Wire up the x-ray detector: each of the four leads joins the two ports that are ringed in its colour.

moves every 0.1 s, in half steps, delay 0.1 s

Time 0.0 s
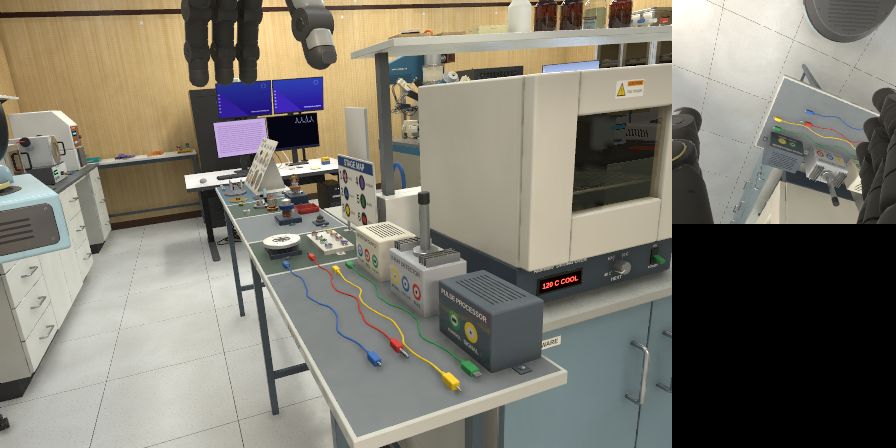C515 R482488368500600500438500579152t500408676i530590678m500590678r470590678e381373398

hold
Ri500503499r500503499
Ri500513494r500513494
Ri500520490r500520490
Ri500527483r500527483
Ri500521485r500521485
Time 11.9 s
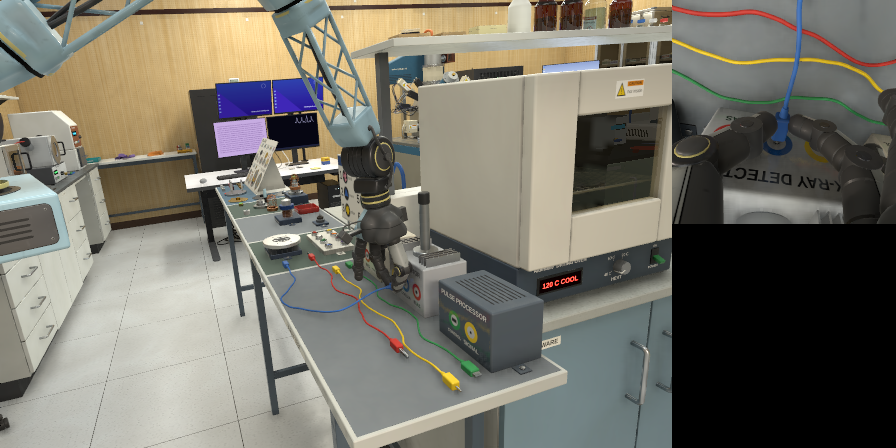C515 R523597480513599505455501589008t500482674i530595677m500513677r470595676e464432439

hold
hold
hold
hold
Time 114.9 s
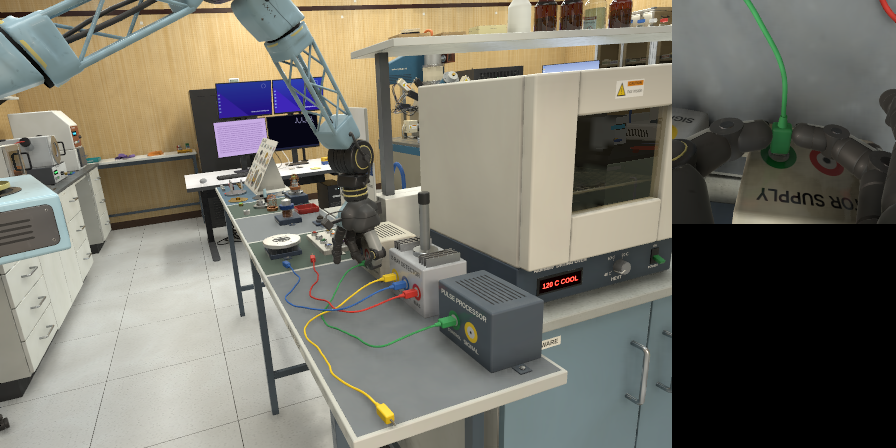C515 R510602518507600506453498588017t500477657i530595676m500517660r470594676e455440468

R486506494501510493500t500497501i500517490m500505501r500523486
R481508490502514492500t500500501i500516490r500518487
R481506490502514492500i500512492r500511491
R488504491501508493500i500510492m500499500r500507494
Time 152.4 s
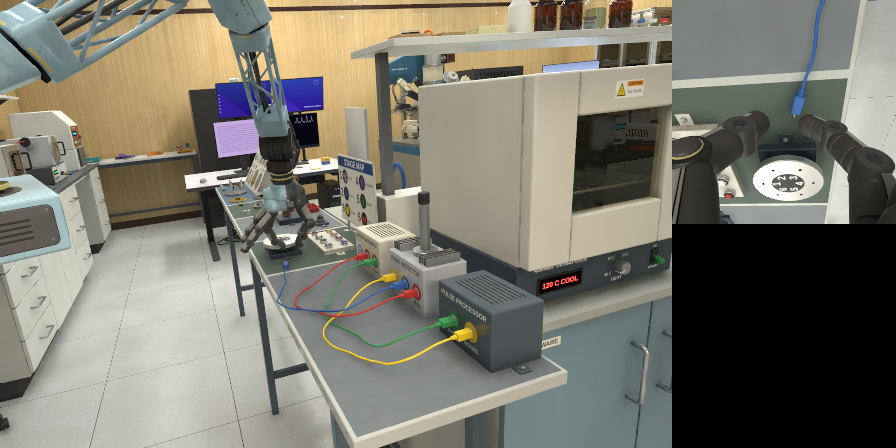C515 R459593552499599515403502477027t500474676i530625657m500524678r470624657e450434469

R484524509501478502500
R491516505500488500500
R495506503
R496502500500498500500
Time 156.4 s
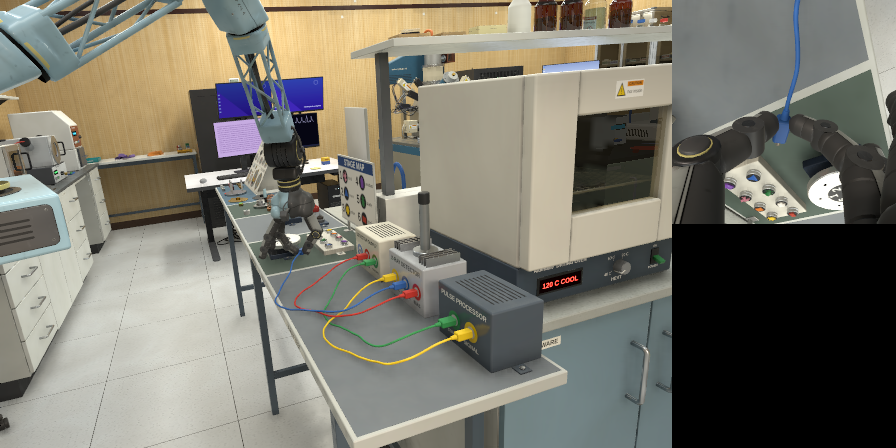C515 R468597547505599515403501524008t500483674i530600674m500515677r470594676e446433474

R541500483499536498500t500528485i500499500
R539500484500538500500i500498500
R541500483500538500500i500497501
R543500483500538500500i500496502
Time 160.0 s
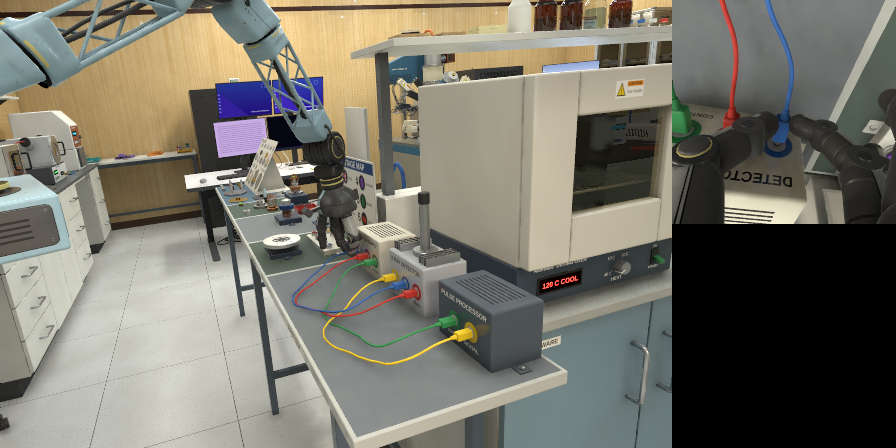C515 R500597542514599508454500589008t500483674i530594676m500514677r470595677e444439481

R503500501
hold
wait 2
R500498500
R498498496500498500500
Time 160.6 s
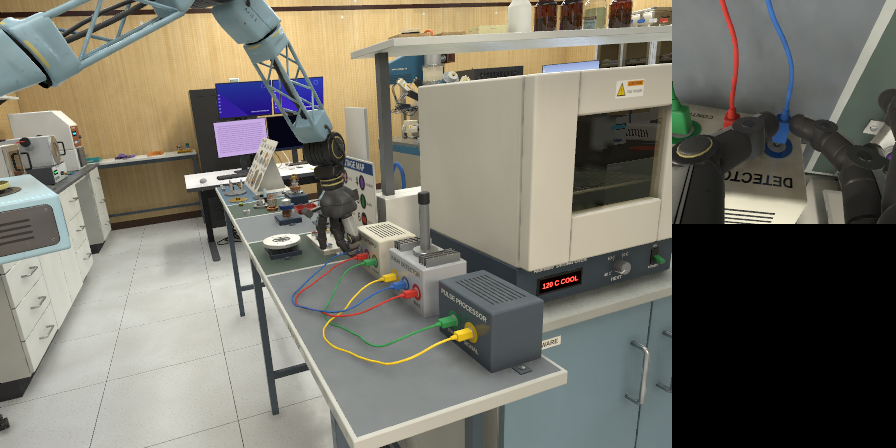C515 R500598542514599508454500589008t500483674i530594676m500514677r470595677e444439481

R496498497
R498498496t500523489i500498501m500464480r500499500
R500498500t500518492i500494503m500471485r500496501
R503500501t500513495m500478490
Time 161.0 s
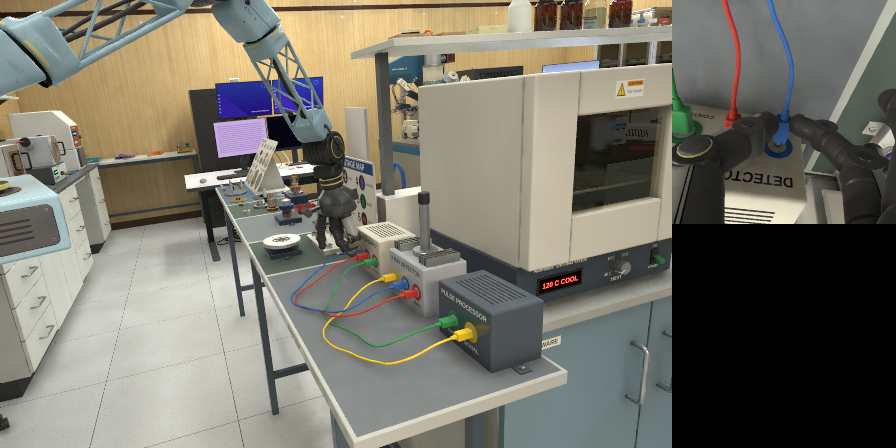C515 R500597541514599508453500588008t500483674i530594676m500515677r470594677e444439481

R503500501t500512495i500498501m500480491
R504500500i500502499r500501500
R505500502
R505500502t500514494i500504498m500477489r500502499
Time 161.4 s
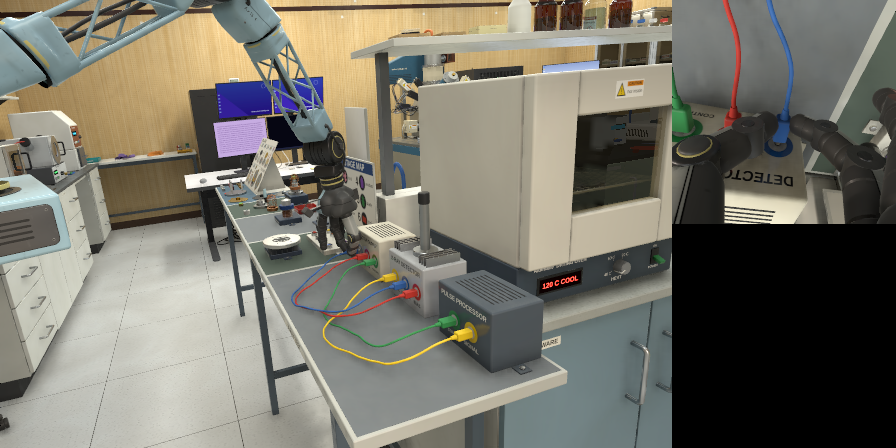C515 R500597541514599508453500588009t500482675i530591678m500515677r470592677e444439481

R506500503t500517493m500473487
Rt500520491m500468484r500502499
R509500504t500523489m500464480
Rt500526487m500461477
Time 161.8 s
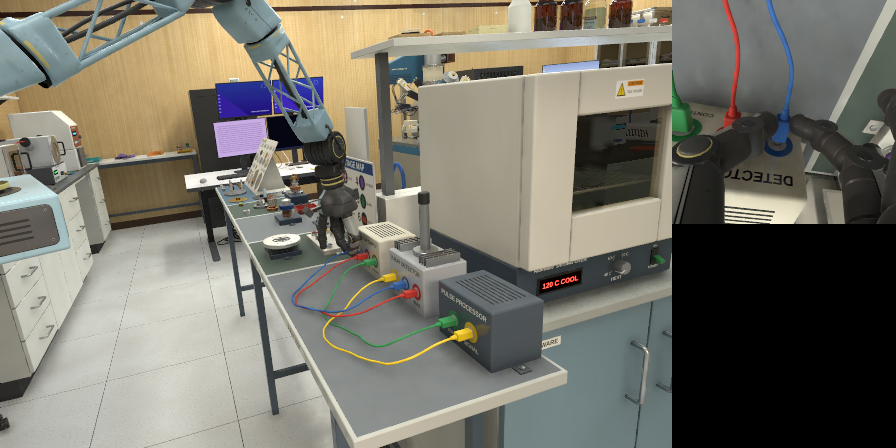C515 R500597542514599508453500588009t500483675i530594676m500514677r470594677e445439481

R512500505502500499500t500529485m500457473
hold
hold
R500500500500500500500t500528485
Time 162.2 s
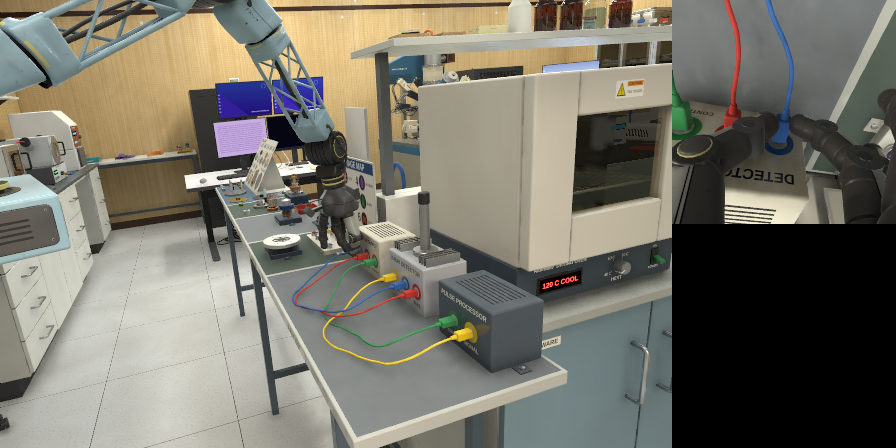C515 R501597542514599508453499588008t500483674i530594676m500514677r470594676e445440480

hold
hold
hold
hold
hold
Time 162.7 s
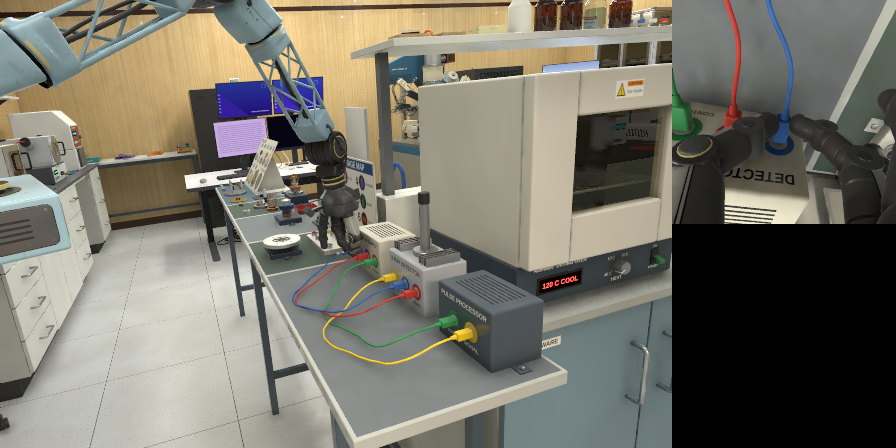C515 R501597542514599508453500588008t500483674i530594676m500514677r470595676e445440480

Rt500530483m500454469
R505500504t500532482m500452467
R507500505m500451466
R513500507502498499500
R515502508
R516502509
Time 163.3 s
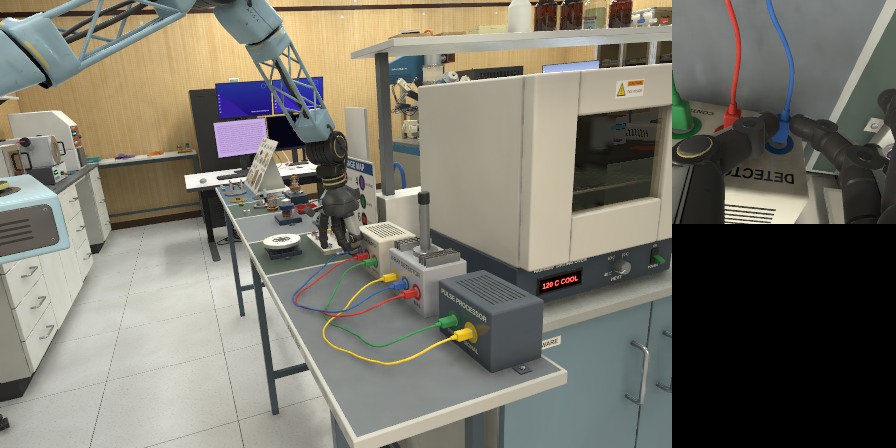C515 R501597542514599508453499588008t500484674i530594676m500515677r470595676e445440480

R519502510
R515502508
R519500510
hold
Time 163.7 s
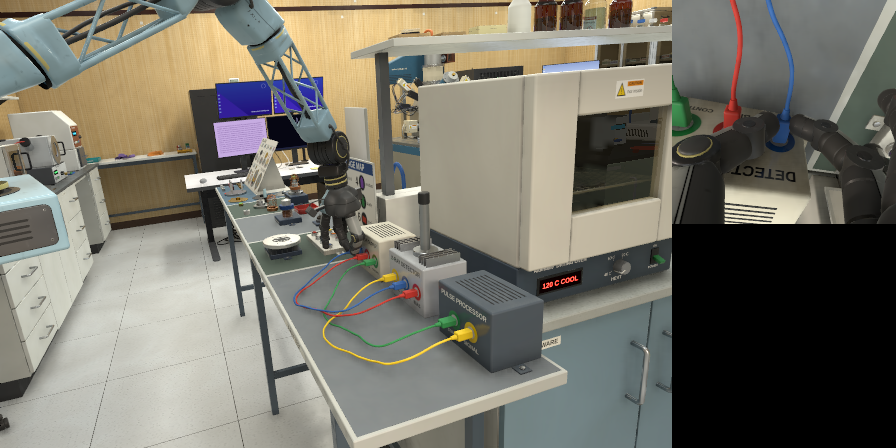C515 R502597542514599508453499588008t500484674i530594676m500515677r470595676e446441480

R501500502500500500500
hold
hold
hold
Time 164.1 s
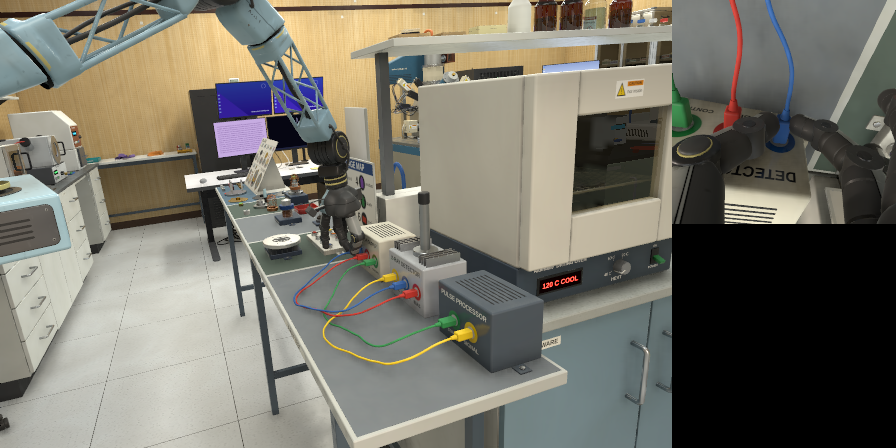C515 R502597542513599507453500588008t500484674i530594676m500515677r470595676e446441480

hold
hold
R499500503502498499500
R496500502
hold
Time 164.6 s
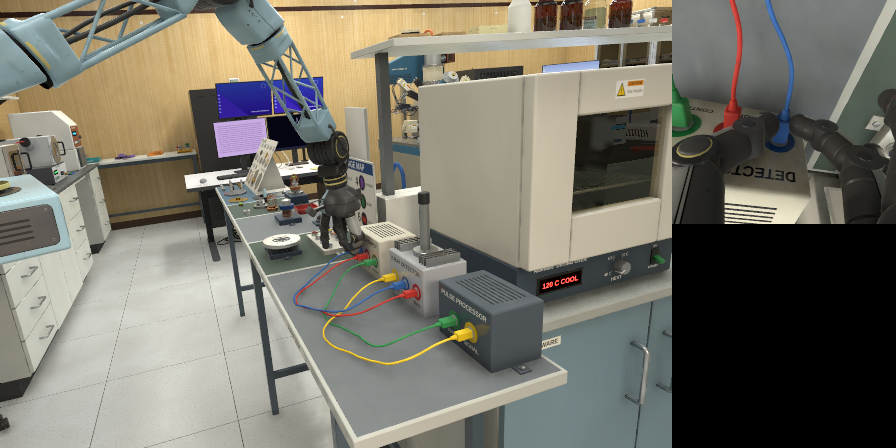C515 R502597542514599508453499588008t500484674i530594676m500515677r470595676e446440480

hold
R498500501500500500500t500517492m500472486
Rt500501500m500499500
Rt500499500m500500501
Rm500501500
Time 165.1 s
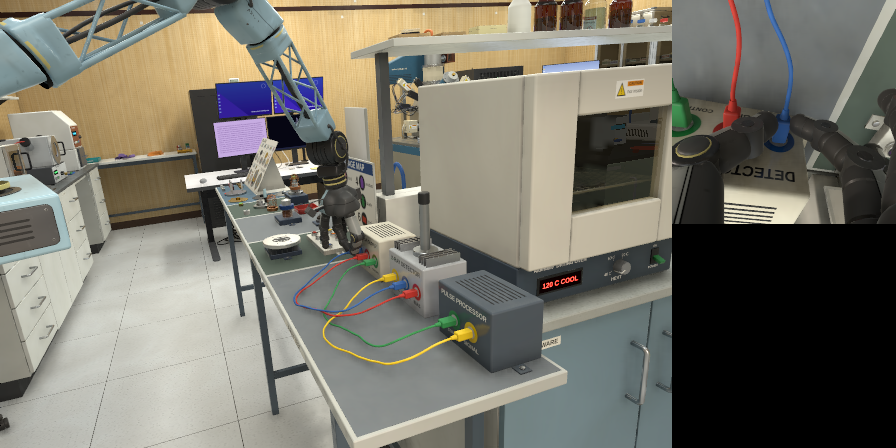C515 R502597542514599508453499588011t500482675i530594676m500516677r470595676e445440480

R500500500t500500499
R498496501m500500499
R495484498t500496499i500502499m500505499r500502499
R486466496t500498500i500510495m500504500r500510495
R475438491500504500500t500494500i500513493m500506500r500513493
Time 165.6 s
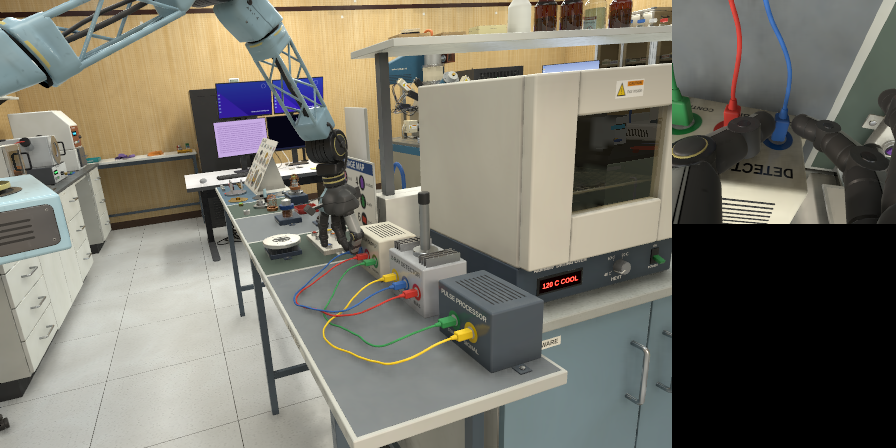C515 R501595542514599508453499588017t500479674i530595676m500519677r470596676e445439480

R460420485499508503500t500492501i500519489m500508501r500517490
R449412482497510504500t500489502i500518489m500510501r500516489
R441414479497510504500t500490501i500515490m500510501r500514490
R437416480497510504500i500509493r500511492
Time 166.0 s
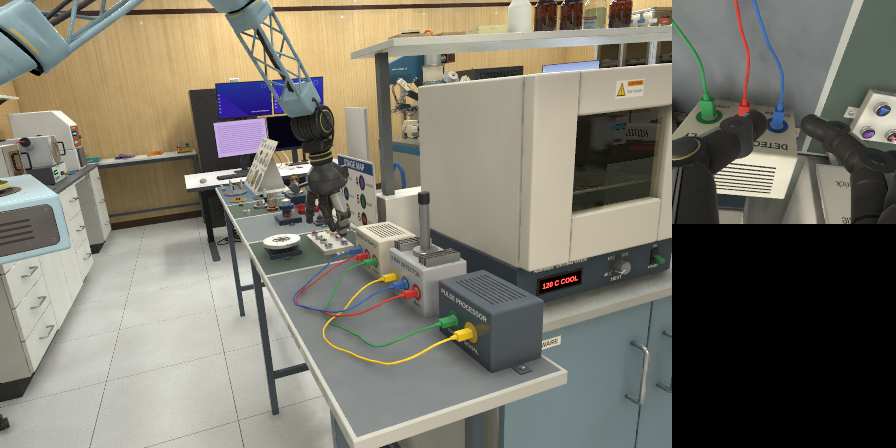C515 R492579539513599507458499591035t500470675i530618663m500528678r470615664e438425476

R436418478496512505500i500504496
R443426478497510506500r500503497
R451438481498508505500i500503497r500501499
R466456487497506504500
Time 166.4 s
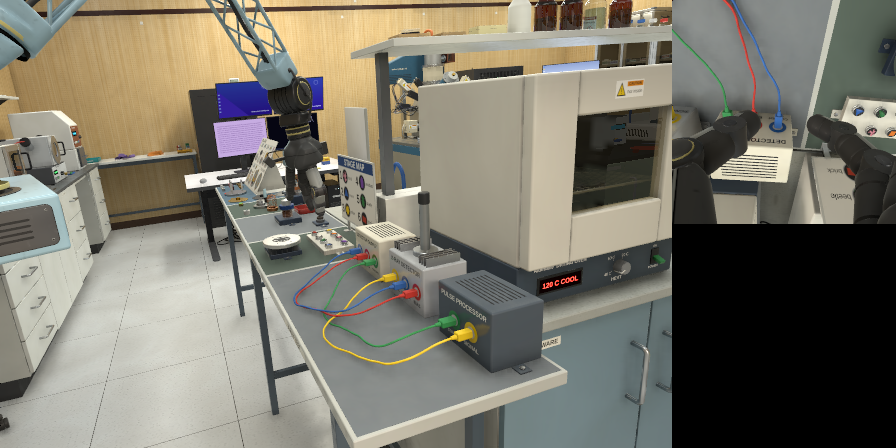C515 R479563535511599505464499593044t500465676i530620661m500533678r470623658e426410470

R477472492r500501499
R489490497498502501500
Ri500504496
hold
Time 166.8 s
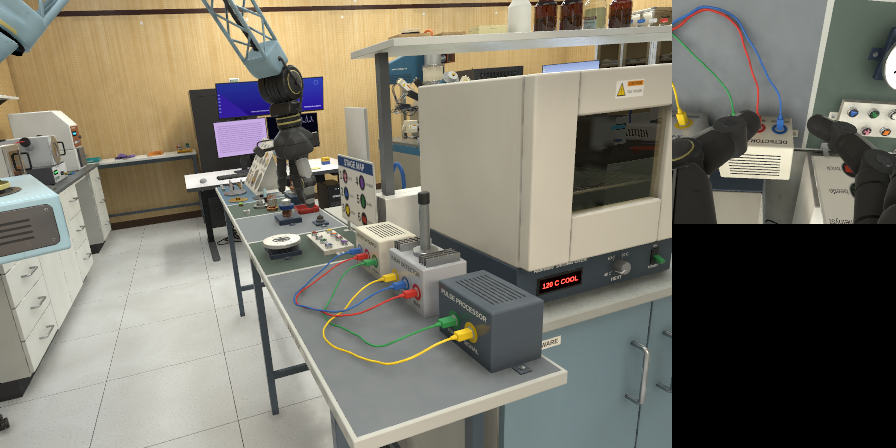C515 R475558533511599504467499594045t500465676i530622659m500533678r470624657e421405467

hold
Ri500503497
hold
Ri500503497
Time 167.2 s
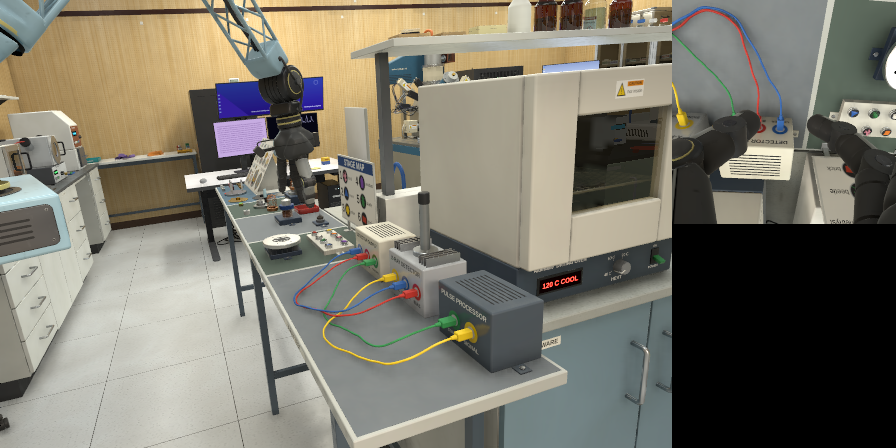C515 R475558533510599504467500594045t500465676i530622660m500533678r470624657e421405467

hold
hold
Ri500503497
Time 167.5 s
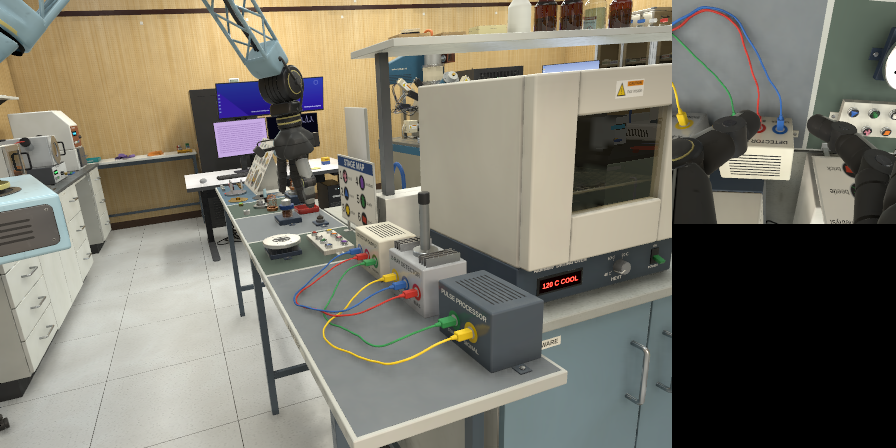C515 R475558533510599504467500594045t500465676i530621660m500533678r470624657e421405467

hold
hold
Ri500503497
hold
Ri500503497
Ri500503497
Ri500503497
Ri500507494
hold
Ri500508493
Ri500503497
done
